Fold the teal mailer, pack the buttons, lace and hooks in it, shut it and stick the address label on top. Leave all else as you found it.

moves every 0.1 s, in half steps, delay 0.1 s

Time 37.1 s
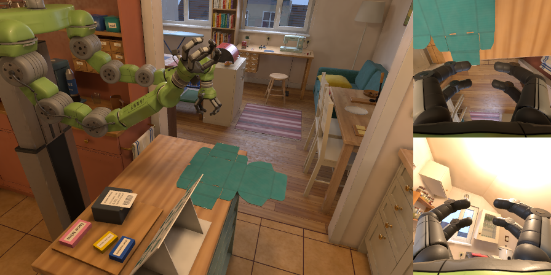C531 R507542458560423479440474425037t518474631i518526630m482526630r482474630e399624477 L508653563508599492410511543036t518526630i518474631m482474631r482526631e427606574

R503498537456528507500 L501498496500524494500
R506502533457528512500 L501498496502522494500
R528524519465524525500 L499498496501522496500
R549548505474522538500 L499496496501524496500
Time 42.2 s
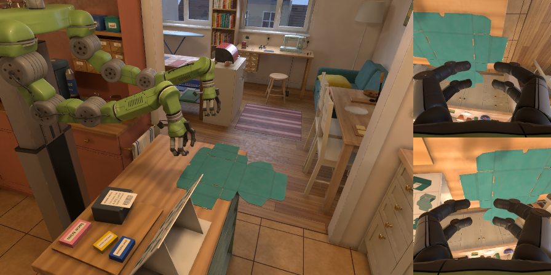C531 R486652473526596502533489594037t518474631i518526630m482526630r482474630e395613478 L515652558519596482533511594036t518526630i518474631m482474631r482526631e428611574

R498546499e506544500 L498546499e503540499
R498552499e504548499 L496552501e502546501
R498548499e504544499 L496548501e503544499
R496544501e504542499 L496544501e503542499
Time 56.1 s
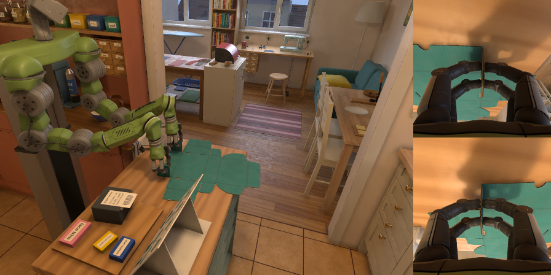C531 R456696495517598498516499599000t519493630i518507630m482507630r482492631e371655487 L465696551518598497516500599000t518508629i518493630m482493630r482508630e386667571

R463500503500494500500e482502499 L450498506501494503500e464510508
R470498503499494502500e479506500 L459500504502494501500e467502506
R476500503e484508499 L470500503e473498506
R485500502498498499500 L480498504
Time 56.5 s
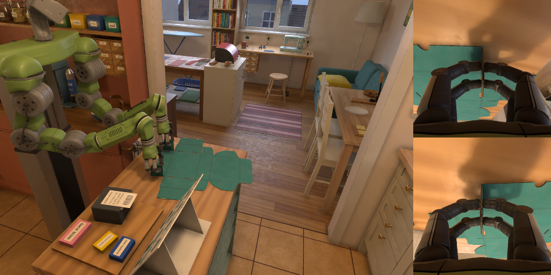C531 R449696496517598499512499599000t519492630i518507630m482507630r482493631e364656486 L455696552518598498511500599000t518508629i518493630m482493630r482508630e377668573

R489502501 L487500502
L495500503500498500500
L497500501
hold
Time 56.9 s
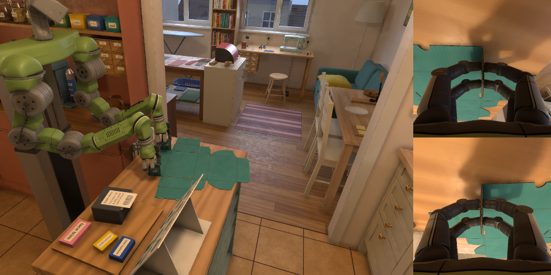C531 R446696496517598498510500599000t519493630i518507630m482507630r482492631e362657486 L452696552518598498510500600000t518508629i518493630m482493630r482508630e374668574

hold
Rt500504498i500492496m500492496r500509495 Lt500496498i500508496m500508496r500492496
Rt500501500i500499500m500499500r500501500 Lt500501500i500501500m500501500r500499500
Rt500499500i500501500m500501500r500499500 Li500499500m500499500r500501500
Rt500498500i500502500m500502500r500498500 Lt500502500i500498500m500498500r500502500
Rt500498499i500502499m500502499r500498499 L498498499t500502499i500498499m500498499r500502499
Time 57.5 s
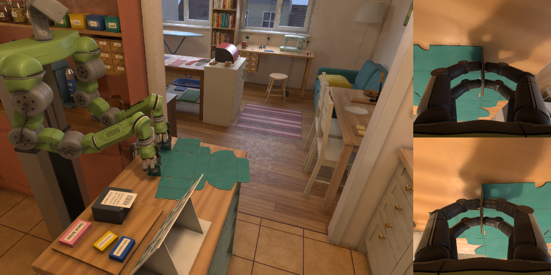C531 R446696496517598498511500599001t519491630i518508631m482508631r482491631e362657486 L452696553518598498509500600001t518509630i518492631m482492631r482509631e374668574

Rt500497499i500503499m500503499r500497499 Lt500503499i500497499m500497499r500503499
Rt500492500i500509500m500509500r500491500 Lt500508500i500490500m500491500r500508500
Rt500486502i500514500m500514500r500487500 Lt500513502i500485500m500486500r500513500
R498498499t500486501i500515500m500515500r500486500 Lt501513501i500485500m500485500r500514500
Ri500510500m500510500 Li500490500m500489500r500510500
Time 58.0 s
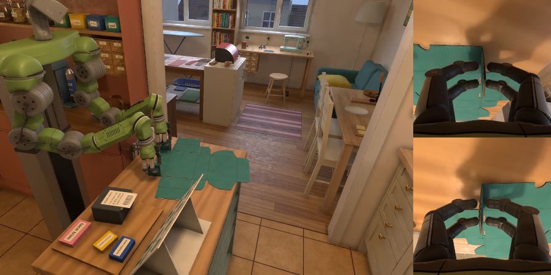C531 R446696496517598498511500599017t519483630i518516630m482516630r482484631e362657486 L452696552518598498509500600017t518517630i518484630m482484630r482516630e374668574

hold
Rt499499500
hold
hold
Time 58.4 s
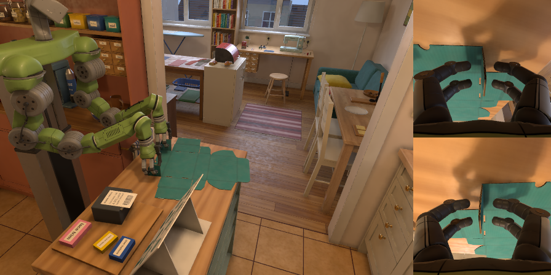C531 R446696496517598498511500599036t519474631i518525630m482525630r482474630e362657486 L452696552518598498509500600036t519526630i518474630m482474630r482526630e374668574

hold
hold
R500478500 L500478500
R503442499 L502442501
R520430489502498501500 L521430506497502501500
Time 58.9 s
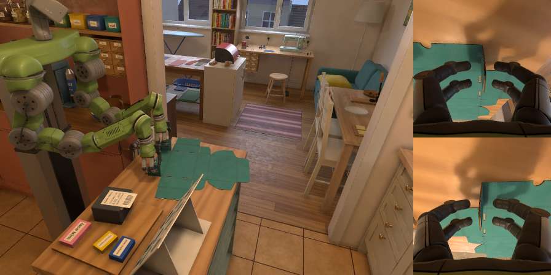C531 R446693496517598498511500599036t518474631i518526630m482526630r482474630e363656486 L452692552518598498509500600036t519526630i518474630m482474630r482526630e375667574

R546450474506500500500 L550450513496502501500
R569474465508500500500 L576474519494500500500
R581492460506500500500 L588490521491500501500
R584498459507500498500 L590498521492500500500
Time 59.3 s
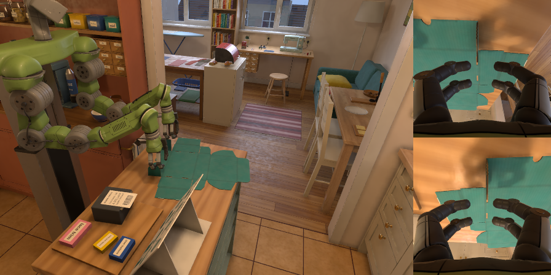C531 R457683491517599502510496599036t518474631i518526630m482526630r482474630e373649485 L464683556517598495510504599036t519526630i518474630m482474630r482526630e385659573

R580498458508500496500 L587500523492500500500
R579502462508500496500 L585502522494500498500
R579510468505500497500 L583508515495500496500
R581520475e543490490 L584520505497500497500e560462504
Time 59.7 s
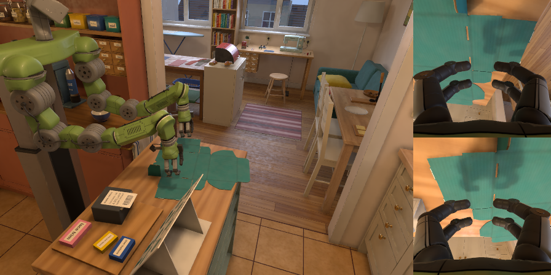C531 R476684482517598508510490599036t518474631i518526630m482526630r482474630e388644481 L484684560515598489510509599036t519526630i518474630m482474630r482526630e402654574

R581530481e571482488 L584530501e557458499
R582538486501500498500 L583536496
R581540487 L581538494
R570544490 L571544495
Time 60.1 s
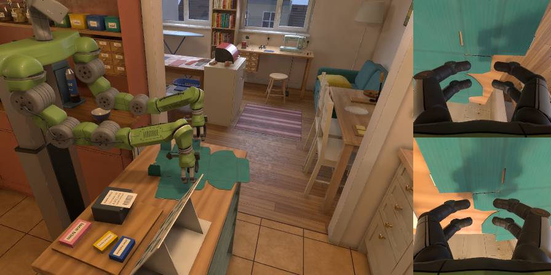C531 R494691478517598509510489599036t518474631i518526630m482526630r482474630e404639478 L502691560515598488510510599036t519526630i518474630m482474630r482526630e415647574

R548562494 L547562498
R524562497 L523562499
R504542499 L507542498
R496520505 L497520495
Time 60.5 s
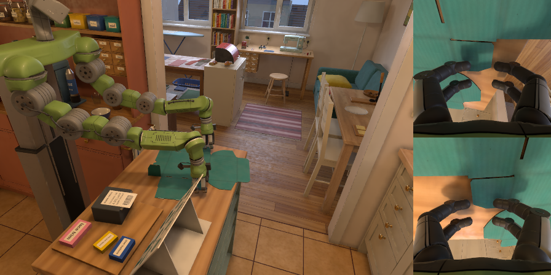C531 R504703477517598509510489599036t518474631i518526630m482526630r482474630e415632477 L512703560515598488510510599036t519526630i518474630m482474630r482526630e424643574

R493508508 L494506492
R495502509 L495500488
R497502510 L495500488
R498498508t501500500 L497498491
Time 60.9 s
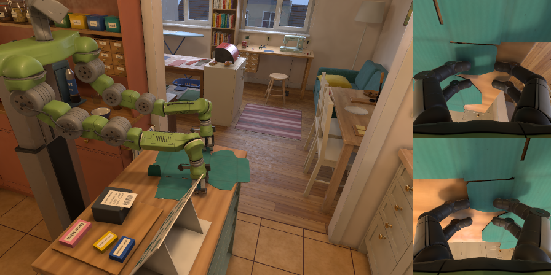C531 R504704478518598508510490599036t518473630i518526630m482526630r482474630e415633478 L511704558516598489510510599037t519527630i518474630m482474630r482526630e424644573

R498492508 L498492493t499499500
R496486505 L497486495t499497500
R496480505t500504499 L497480495
R496476507 L496478492t500495499
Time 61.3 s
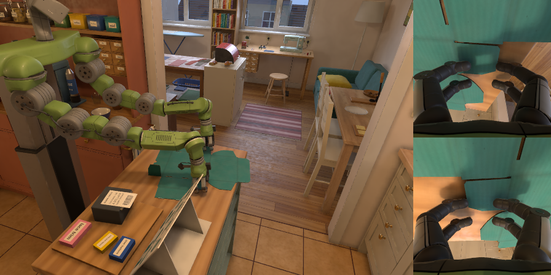C531 R504703479518598508510490599039t519471632i518526630m482526630r482474630e415633478 L512703557516598489510510599039t518529632i518474630m482474630r482526630e424644573

R495474509t500506498 L495474490t500494498
R497474510 L495474490
R496476511t500508497 L495476490t500492497
R498476514 L496478486
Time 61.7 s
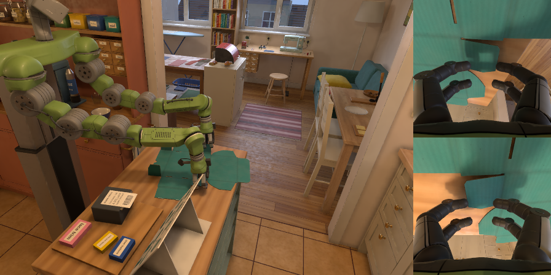C531 R504698480518598508510490599039t519471632i518526630m482526630r482474630e415632479 L511698556516598489510510599039t518529632i518474630m482474630r482526630e424642572

R496476520t499508497 L495478482t501492497
R498476527t499508498 L493478475
R499480531 L493478469t501492498
R501486538504502499500 L493486462496498501500
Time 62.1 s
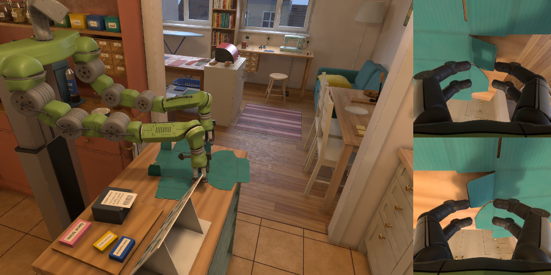C531 R504693483518598508510490599036t518473630i518526630m482526630r482474630e415630480 L511693554517598489510509599037t518527630i518474630m482474630r482526630e424640571

R501498544511502499500 L492498458489498503500
R500506548517500499500 L492508451482500503500
R499512550523500499500t500500503 L490512451476500503500t500501503
R500516548528500498500t500496506 L489516453472498504500t500505505
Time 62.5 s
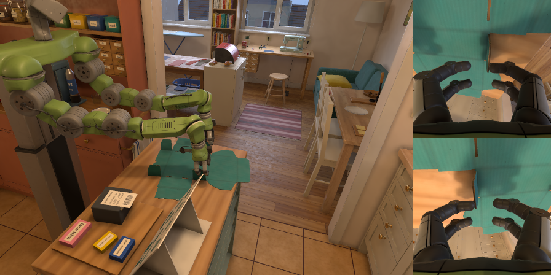C531 R505689492519597516510482598027t518483624i518526630m482526630r482474630e416627482 L510689544516597481510518598026t519517624i518474630m482474630r482526630e425638569

R499522544530500499500t500492508 L492520458470498503500t500508506
R503510539531500495500t501495504 L495510461470500501500t500506504
R496514532531500495500t501496502 L491514468472500502500
R494518525528502496500t500497501 L491518474472500502500t499503502
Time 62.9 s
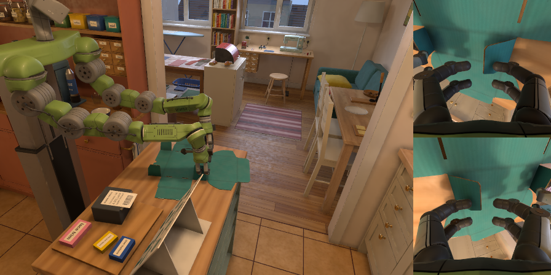C531 R506693502520591536509462592034t519475632i518526630m482526630r482474630e416629481 L510693535513591461509538592035t519525631i518474630m482474630r482526630e424640570

R496520520526502498500 L494520479474500502500
R498522514520500498500t500498500 L496522484479500502500
R498520512511500497500 L497522489487500500500
R498516508505500497500 L496518492
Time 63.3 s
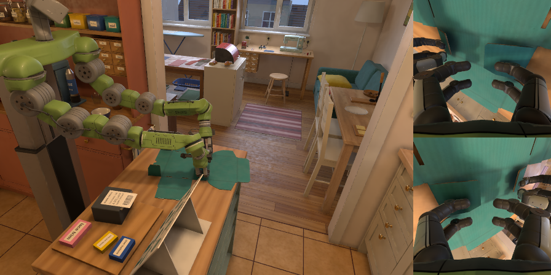C531 R506697506522584550509447584037t519473632i518526630m482526630r482474630e416632479 L509697530512583446508553584037t518527632i518474630m482474630r482526630e424643572

R496512507t500500499 L495512494498500499500
R493500502497500501500 L495500496502500501500t500500499
R494476498491500503500t500501499 L496476501510500501500
R496442484483500501500 L500442515518500497500t501499499
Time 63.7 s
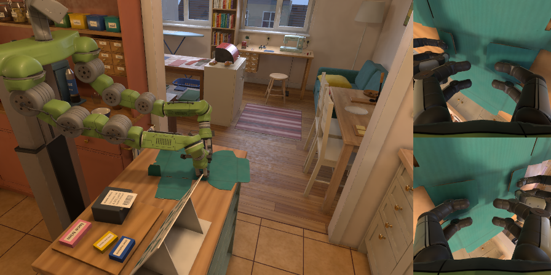C531 R506698507522584549509448585037t519473631i518526630m482526630r482474630e416632479 L508698530512584447508552585037t518527632i518474630m482474630r482526630e424643572

R492412470479500500500t499501499 L499412529520500496500e508474496
R488418471483500501500t500501500e500476500 L495418530518500497500e509470497
R490456484491500501500t500501500e508484500 L495456517
Re509488499
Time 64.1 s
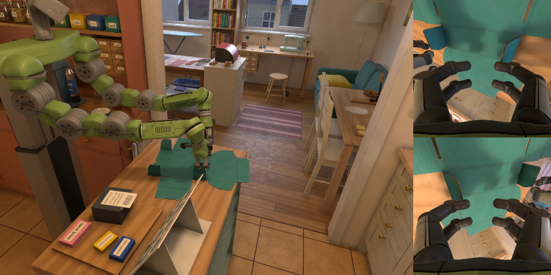C531 R506683502522590538509459591036t518473630i518526630m482526630r482474630e415628480 L509683535514590458509541591036t519526631i518474630m482474630r482526630e424639571

hold
hold
R496498499 L498498499
hold
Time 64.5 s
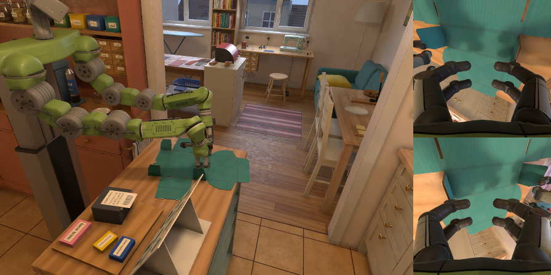C531 R506683501521590538509459591036t519474631i518526630m482526630r482474630e415627480 L509683535513590458509541591036t519526631i518474630m482474630r482526630e424638571

hold
hold
R482496490485500500500t500496500i500505500m500505500r500496500 L486496512515500498500t500504499i500496500m500496500r500504500
R468496482468500501500 L474496523531500495500
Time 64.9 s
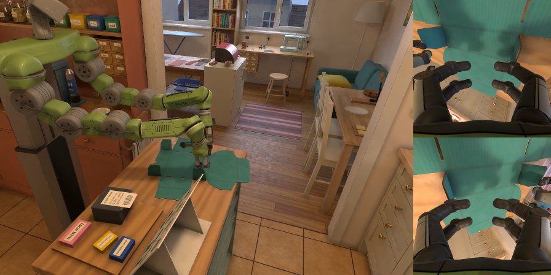C531 R506683501521590537510460591036t519474631i518526630m482526630r482474630e415627480 L509683536513590460509539591036t519526631i518474630m482474630r482526630e424638571

R461496477461500503500r500496500 L468494530537500495500t500503500i500496500
R460496475464502501500 L465496531537500495500r500502500
R453502462472502502500 L463502545528498496500
R444512449480500502500 L459510558518500497500
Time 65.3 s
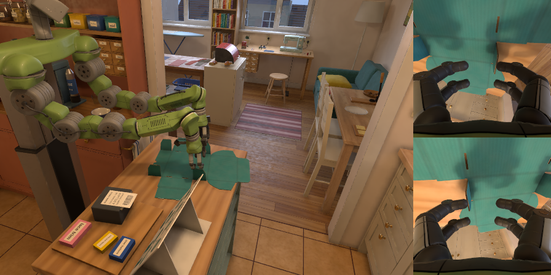C531 R498682495521597513510485598044t519470631i518530630m482530630r482470630e409632484 L503682543517597484511515598044t519530631i518470631m482470630r482530631e419641568

R440518436 L456518574509500499500
R437524426 L456524583
R436526424 L454526588
R436526424 L452526588
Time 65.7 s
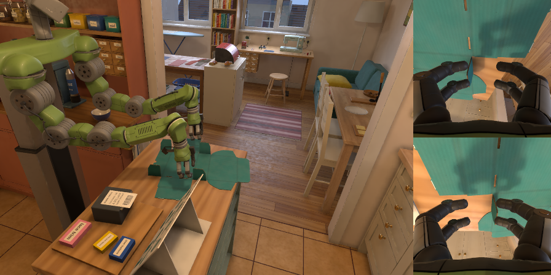C531 R485687481520598507510491599045t519470631i518530630m482530630r482470630e398641481 L494687560519598489510509599044t519530631i518470631m482470630r482530631e410649573

R436526424 L453526586
R439530427 L456528583499500502500e465532533
R453552443e479518485 L468548563491500503500e475536532
R471570466e476536490 L482566538480500502500e493518517
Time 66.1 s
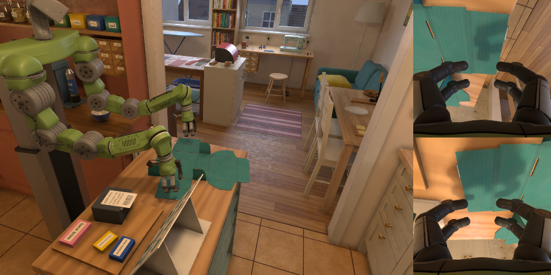C531 R472693465520598507510491599045t519470631i518530630m482530630r482470630e387649474 L484693578518598488510510599044t519530631i518470631m482470630r482530631e401656581

R488558486 L493558517485500502500
R496536499 L496542505
R500512508 L497518495
R498502514 L496504486
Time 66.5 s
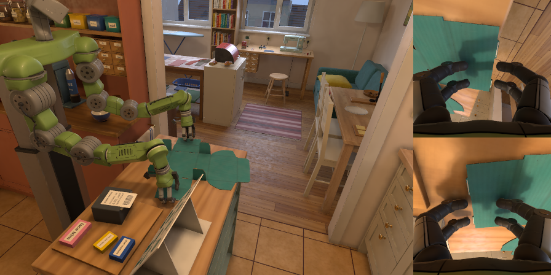C531 R470704462520598507510491599045t519470631i518530630m482530630r482470630e383655473 L483705581517596479510519598044t519530631i518470631m482470630r482530631e397660585

R497498516 L495496484
R498498514 L495496484
R499494510 L498492487504500499500
R500490506 L499486491506500500500t500499500i500501500m500501500r500498500
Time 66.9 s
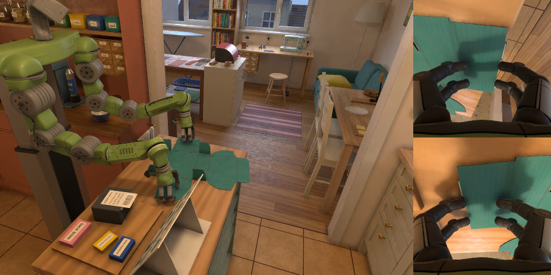C531 R470704465520598506510492599049t519466631i518530630m482530630r482470630e383655474 L482704578517597480510518598048t519533631i518470631m482470630r482532631e397661584

R501482504503500499500t500505498 L499480491511500499500t500496499i500505498m500504499r500494498
R500476506504500499500t500507498 L497476491511500499500t500493498i500508497m500508498r500491497
R500472508505502497500t500508498 L495472488t500491498i500509497m500509497r500488496
R499472510507502498500t500509497 L495474488t500493499i500505499m500506499r500490497
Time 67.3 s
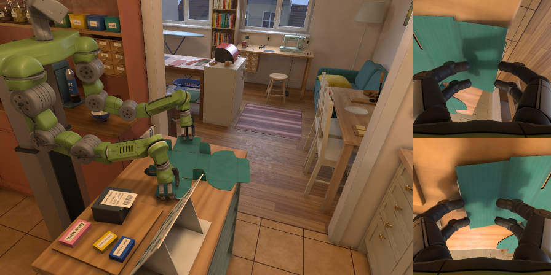C531 R471700465520598508510490599050t519464632i518530630m482530630r482470630e383654474 L483700577518598487510511599041t519532631i518475628m482475629r482530630e397659582

R500474515t500510497 L496476484t500496498i500501500m500501500r500493498
R502474521t500511496 L496476480497500501500t500499500i500492503m500492503r500505502
R502474526t500512497 L496476474496500501500r500508503
R503474530504500499500 L495476469494500500500i500493502m500493502
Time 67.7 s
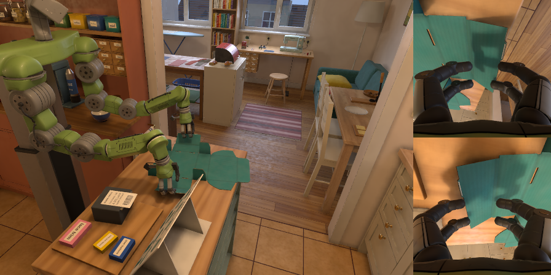C531 R471695467520597509510488599049t519465631i518530630m482530630r482470630e384652474 L482695575518598487511511599040t519533631i518477628m482477629r482523628e398657581

R503478539t499511497 L494478465
R503484545t499510498 L496484459t500493499
R504494549 L494492452t500493499
R504500554t500503502 L493498448t500493500
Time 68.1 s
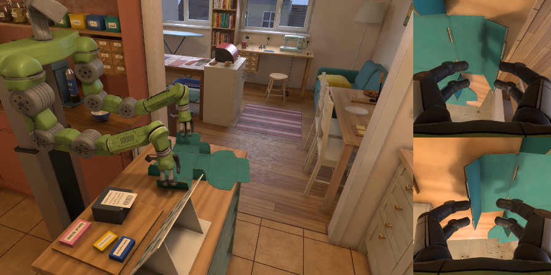C531 R471689475521597510510487599039t518476626i518530630m482530630r482470630e385649477 L482689568518597485511513599047t519533630i518470630m482470631r482530631e398654579

R504510554t500500503 L492510443t500494500
R504518547t500497504 L493520450r500503501
R500534515t500494505 L496534484
R496548480t500492506 L500542519t499499501r500501500
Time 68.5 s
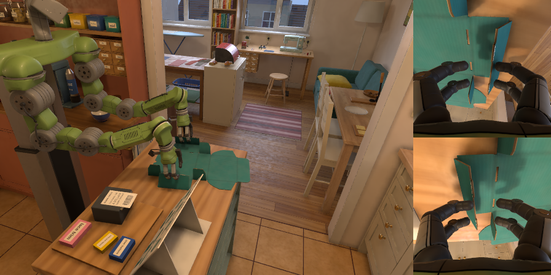C531 R473691485520597511510487599037t518478628i518531630m482530630r482470630e385649481 L480691558517597485511513599041t519527630i518470630m482470631r482530631e397655576

R496552474t501493503 L501550525
R496548484t501495502 L500548515t500501501
R495536494 L498536506t500501501
R497518501t500498500i500499500m500499500r500501500 L496522499
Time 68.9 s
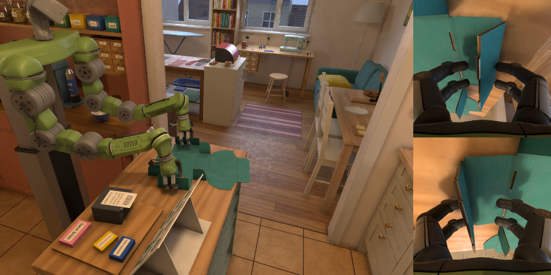C531 R472701480520597511510487599046t519468632i518531630m482530630r482469630e384653479 L481701563517597485511514599043t518529631i518470630m482470631r482531631e396659577

R498498506t500503499i500496499m500496499r500505499 L496500492t500499500
R500482508t500506498i500492498m500492498r500509498 L497482489
R498472512t500508497i500491497m500491497r500511497 L498470487
R499466516t500506497i500495498m500495498r500508497 L496466484r500499500
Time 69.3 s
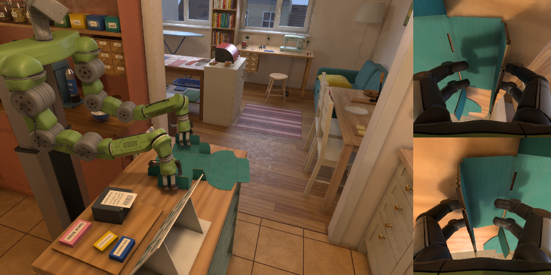C531 R472700480521597511510487599041t519468632i518526629m482526629r482471630e383654479 L481700562517597485510514599046t518533632i518470630m482470631r482532631e395659577

R500464521502500501500t500504498i500499500m500499500r500505499 L496464480
R502464526t500503498i500502501m500502501r500501500 L495464475t501493498r500498500
R503468532t500502499i500504502m500504502r500500501 L495466469t501492497
R501470536t500502500r500499501 L495472463t501491497r500498499
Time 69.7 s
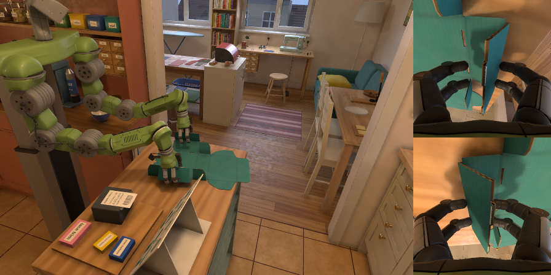C531 R472694483520597511510487599038t519468631i518523628m482523628r482474629e384650480 L481694560517597485511513599049t518535632i518470630m482470631r482532631e396656576

R503476539i500503501m500503501r500499501 L493478460t500490497
R503484537t500503500i500502501m500502501r500499501 L493484460t500489498
R501490530i500502501m500502501 L494492467r500501500
Rr500499500 L496500480
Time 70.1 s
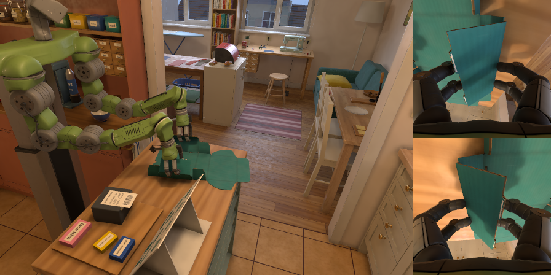C531 R473688490520597511510487599044t519467630i518527630m482527630r482472630e386647483 L480687553518597485511513599042t519528628i518470630m482470631r482530630e397653573

R497504489 L499508510t500497502
R493508460i500501500m500501500 L502512542t500500503
R492508439i500503500m500503500r500498500 L504512562t500502504
R492496432 L504498568t499503503
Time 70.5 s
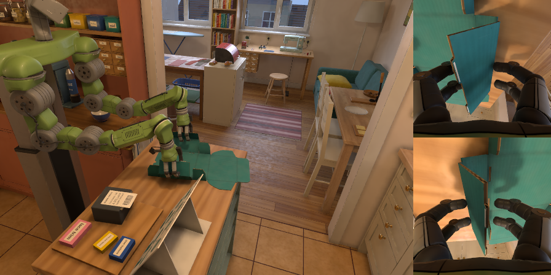C531 R473689485520597512510486599043t519469631i518528631m482528631r482471630e386647482 L481689557517597485511514598039t519525629i518470630m482470631r482530630e397653574

R492456451 L502456549t499504502
R493418481 L499418518t500504500e524474505
R499422523 L495420475e526476489
R502450553e519478520 L493450448e515478478
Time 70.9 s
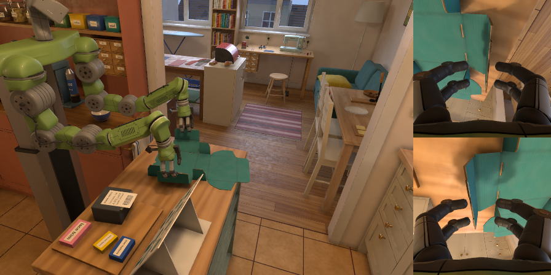C531 R472678478521597512510486598045t519469631i518530631m482530631r482470630e386643478 L481678565518597484510514598043t518529631i518470630m482470631r482531630e399650578

R503476543e514492517 L494476458t500501500
Re506498506 L496492484
R499498502
hold
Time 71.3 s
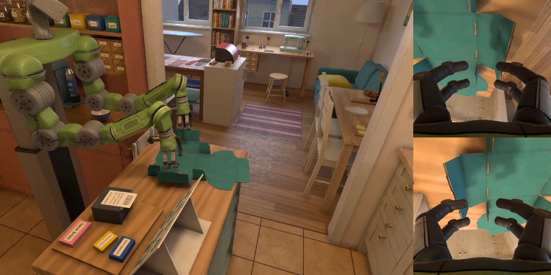C531 R473674485520597511510486599045t519469631i518530631m482530631r482470630e388640481 L481674558517597485510514598044t518530631i518470630m482470631r482531630e401647575

R502498501499500497500t500504500i500497500m500497500r500503500 L495500496t500496500i500503500m500503500r500498500
R536502505495500490500t500506500i500495500m500495500r500505500 L492504472503500503500t500494500i500505500m500505500r500495500
R572506510491500481500 L490508445506500506500m500505500
R593512512487500475500t500504500i500495500m500495500r500505500 L488514429508500507500i500505500m500505500r500495500
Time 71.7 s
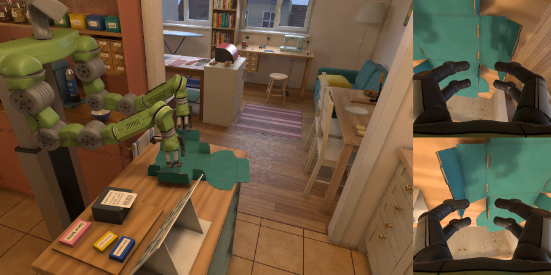C531 R478674486525596509510488599038t519474630i518527631m482527631r482473630e389641481 L480674554516598486510512599037t518526631i518473630m482473631r482528630e401647574

R597516511485502472500i500496500m500496500r500504500 L488518425508500507500t500498500i500504500r500495500
R596516513485502472500 L486520424508500507500
R592514514485500472500t500498500 L485518426506500508500t500501499m500502499r500498499
R572522512488500477500t500502499i500493498m500493498r500507498 L484524430506500508500t500497498i500507498m500508497r500494498
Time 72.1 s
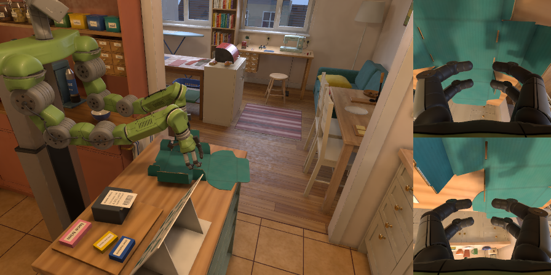C531 R500678488541591500509496600031t519477631i518523630m482523630r482477630e398642485 L477679538510599493510506599030t518524631i518477630m482477631r482523630e402645566

R546534508493500483500t500499500i500499500m500499500r500501500 L485534439506500506500t500501500i500501500m500501500r500499500
R522540503t500504499i500494498m500494498r500506498 L491552462t500497499i500506498m500505499r500494499
R506540500t500501500i500503501m500503501r500497501 L496566486t500500501i500497501m500496502r500503502
R498542499e496510499 L496576499m500497501e496548501
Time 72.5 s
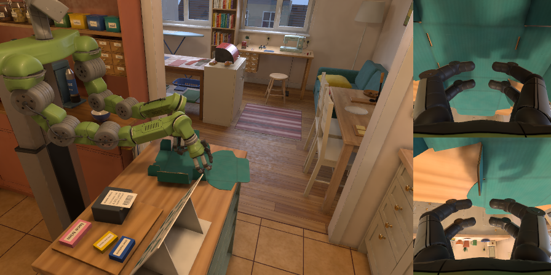C531 R509685489549587496509500600025t519478630i518519629m482519629r482481629e402644487 L476688527506600496509503600025t518522630i518481629m482481629r482519629e403646559

R496540501e498502499 L497572501e495544503
R496524499t500499501 L497544501e497526501
hold
R496500499
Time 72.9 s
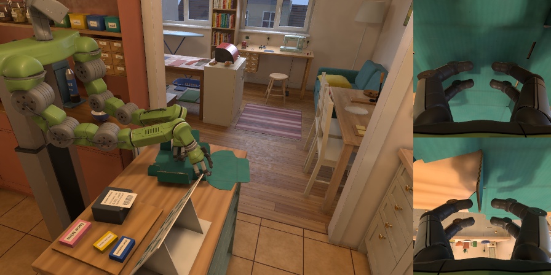C531 R509692489550587496509500600029t519478630i518522630m482522630r482478630e401646487 L476700527506600496509504599028t518522631i518478630m482478630r482522631e402654560

hold
Rt500504500i500497500m500497500r500502500 L497500501
Rt500506500i500495500m500495500r500505500 L497512501
Re506510500 L497524501e502502501
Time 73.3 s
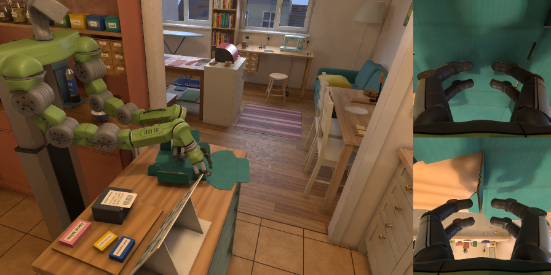C531 R509692489550587496509500600026t519479631i518521631m482521630r482478630e401646487 L475700527507600496509504599028t518522631i518478630m482478630r482523631e402654560

Rt500504500i500495500m500495500r500505500 L498524499
Ri500495500m500495500r500505500 L498518499
Rt500502500i500495500m500495500r500505500 L498514499
Rt500503499i500495500m500495500r500505500 L496514501
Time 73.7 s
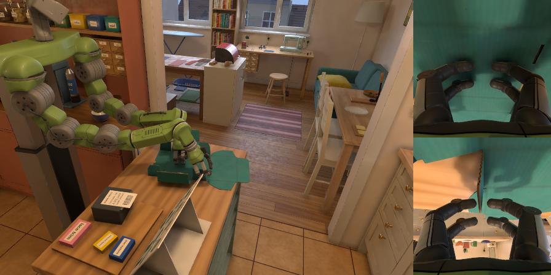C531 R509692489550587496509500600015t519484631i518515631m482515630r482484630e401647487 L476705527507600496509504599028t518522630i518478630m482478630r482523631e401655560

Rt500504500i500495500m500495500r500505500 L496516499
R500500500i500495500m500495500r500505500
R498498499t500504500i500495500m500495500r500505500 L496516499t500501503
R494494500t500504500i500495500m500495500r500505500
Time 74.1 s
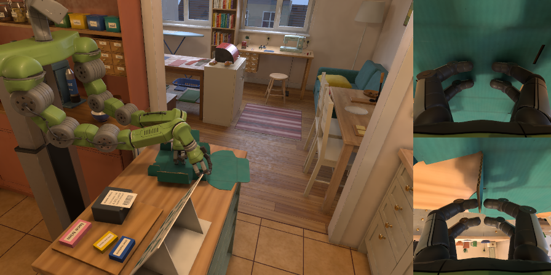C531 R509692489550587496509500600006t519488631i518510631m482510631r482490630e401647487 L476705527507600496509503600028t518522629i518478630m482478630r482523631e401655560

R489490501t500504500i500495500m500495500r500505500 Lt500501504i500499502
R483488501499500502500t500502500
R479488502501500504500t500505496i500491494m500492495r500508495 Lt500501504
R472490502t500511491i500483486m500483487r500516487 Lt500501504i500499502
